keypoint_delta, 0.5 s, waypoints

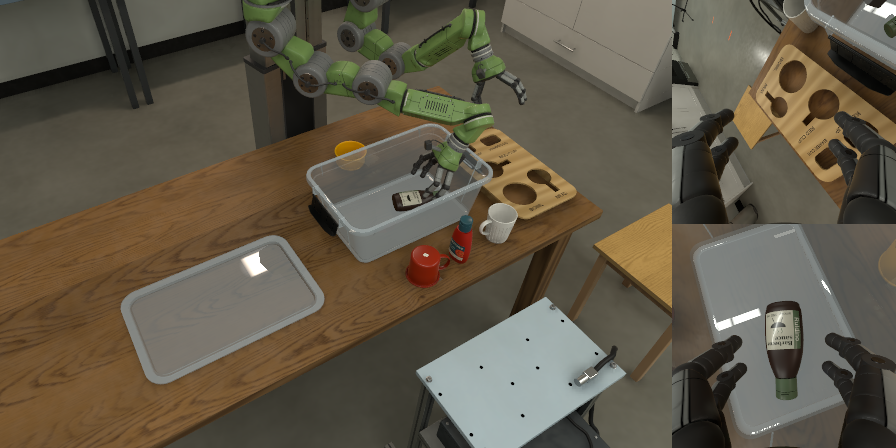R 262 1104 1220, -49 86 -11, -20 1 98, 93, tips 18 -54 146, 18 54 147, -18 54 147, -18 -54 147. L 488 935 1379, 42 80 -43, -79 56 27, 112, tips 18 64 147, 18 -64 147, -18 -64 146, -18 64 147. Base. Camera 1939, 0 72 69, 100 0 0

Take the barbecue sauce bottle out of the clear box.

R492512497502501496499499504i500500500m500500500r500500500 L501500500498502501504495500t500500500i500499500m500500500r500501500 B500500500
